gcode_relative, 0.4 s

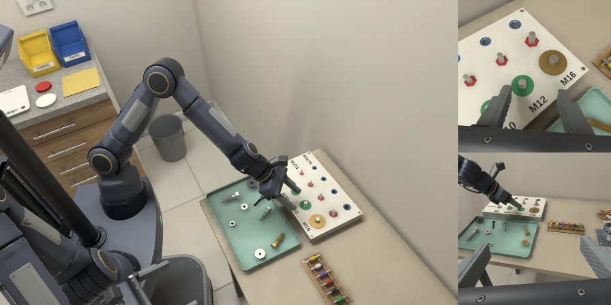R 296 -269 263, 80 49 -34, 54 -84 6, 110. L 622 34 83, 63 -28 -72, -41 -91 0, 55. Base. Camera 472 -577 1023, -3 66 -75, 99 -8 -11

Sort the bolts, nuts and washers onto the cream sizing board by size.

T1 G91 G1 X0.3 Y0.5 Z0.0
T2 G91 G1 X-63.5 Y66.1 Z-0.4 A0.0 B-0.2 C2.5 S54.5
